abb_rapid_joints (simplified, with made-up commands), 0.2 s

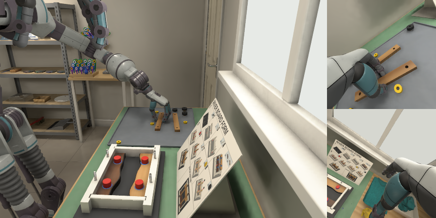R joints 74 94 -43 125 -96 76 -146, 498 -461 532, 0 0 -100, 100 0 0, 119, tips 21 -14 152, 30 130 154, 6 130 155. L joints 42 63 -62 105 29 -47 55, 614 347 26, 0 0 -100, -100 4 0, 22, tips 21 -35 153, 33 -77 154, 9 -78 154. Torso joints 559. Base. Camera 699 -873 561, -5 93 -36, 100 5 -1
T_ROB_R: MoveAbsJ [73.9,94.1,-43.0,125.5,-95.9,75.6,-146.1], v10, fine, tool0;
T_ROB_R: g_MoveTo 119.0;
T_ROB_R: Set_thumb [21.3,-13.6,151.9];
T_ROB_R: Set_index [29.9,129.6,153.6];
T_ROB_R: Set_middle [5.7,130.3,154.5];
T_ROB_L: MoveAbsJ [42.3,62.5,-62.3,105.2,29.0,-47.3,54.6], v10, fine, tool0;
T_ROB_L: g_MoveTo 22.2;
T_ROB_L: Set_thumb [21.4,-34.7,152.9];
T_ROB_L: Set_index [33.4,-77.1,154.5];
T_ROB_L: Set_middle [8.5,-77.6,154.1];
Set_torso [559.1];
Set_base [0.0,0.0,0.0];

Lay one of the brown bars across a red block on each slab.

T_ROB_R: Set_thumb [21.2,-13.5,151.9];
T_ROB_L: g_MoveTo 7.6;
T_ROB_L: Set_thumb [23.7,-58.9,145.8];
T_ROB_L: Set_index [31.9,-64.6,150.6];
T_ROB_L: Set_middle [7.8,-66.0,149.1];
Set_base [0.0,0.1,0.0];
